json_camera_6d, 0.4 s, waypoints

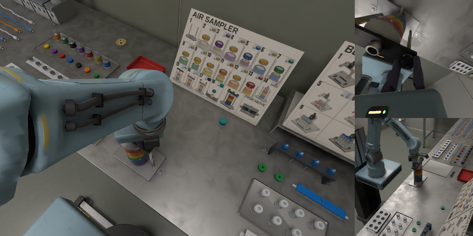R -62 60 492, -3 52 85, 99 -12 11, 27. Base. Camera 664, 4 -52 -86
{"arm": {"position": [-0.062, 0.060, 0.492], "rotation": [-0.154, -0.847, 0.508, 0.988, -0.116, 0.106], "gripper": 0.027}, "base": [0.000, 0.000, 0.000]}

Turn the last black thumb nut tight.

{"arm": {"position": [-0.064, 0.068, 0.487], "rotation": [0.492, -0.738, 0.462, 0.870, 0.436, -0.230], "gripper": 0.023}, "base": [0.000, 0.000, 0.000]}
